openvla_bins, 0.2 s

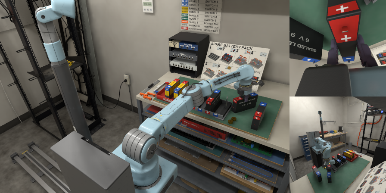R 599 17 1233, 28 77 57, -32 -49 81, 34. Base. Camera 836, -9 -84 -54

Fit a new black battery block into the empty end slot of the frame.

127 122 125 128 128 128 88 128 128 128
